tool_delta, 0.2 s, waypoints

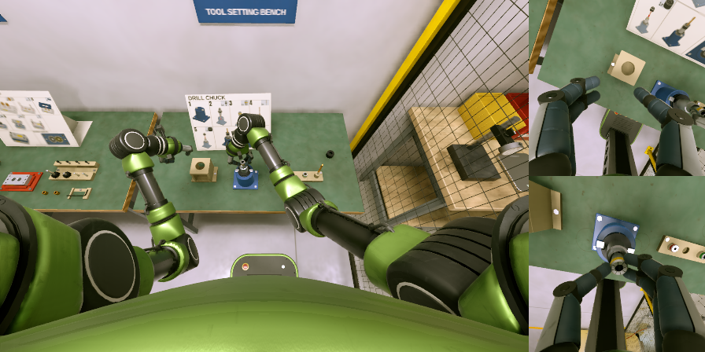R -99 768 450, 6 100 2, 94 -6 33, 15, tips 0 -15 144, 12 18 146, -12 15 146. L -338 673 425, -11 94 32, 94 -1 34, 47, tips 0 33 146, 12 -31 146, -12 -31 147. Base. Head 0 63. Camera 1809, 0 90 45, 100 0 0

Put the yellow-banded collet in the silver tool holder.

R500499511500500500486t500512495i500487495m500492497 L500500500500500500501t500500500i500500500m500499500 B500500500
